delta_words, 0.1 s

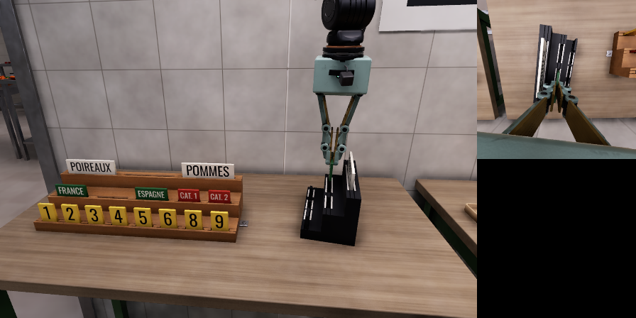R 235 296 738, 0 100 0, -96 0 27, 5. Base. Camera 455, -1 38 93, 100 2 0

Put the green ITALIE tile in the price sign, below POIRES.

R down 14 close 5 B500500500
